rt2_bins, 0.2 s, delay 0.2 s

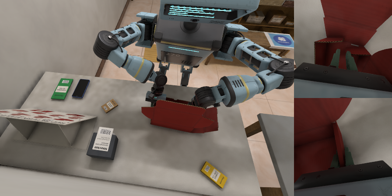R 495 -100 27, 58 1 -82, 0 -100 -1, 13. L 483 112 73, -7 0 -100, 100 0 -7, 19. Base. Camera 859 -67 770, -52 -11 -85, -22 98 1

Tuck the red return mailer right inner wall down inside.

0 128 128 128 127 127 129 237 128 128 128 128 128 128 210 128 128 128
